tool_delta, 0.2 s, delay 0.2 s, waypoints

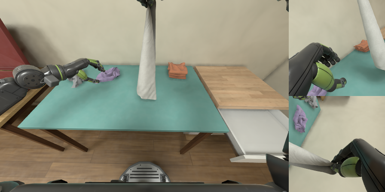R 14 26 431, 26 58 77, -95 1 31, 0, tips 17 43 125, 20 54 126, 4 46 125, -12 47 122, -27 49 109. L -220 283 392, 48 80 36, -39 57 -73, 43, tips 15 -17 125, 21 -76 126, 4 -76 125, -12 -77 122, -28 -78 109. Base. Head 0 48. Camera 1370, 0 74 67, 100 0 0

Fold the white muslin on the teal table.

R500500500500500501500t501519492i499487495m500496498r500500500l500501500 L500500500500500500499t500500500i500500500m500500500r500500500l500500500 B500500500 E501500
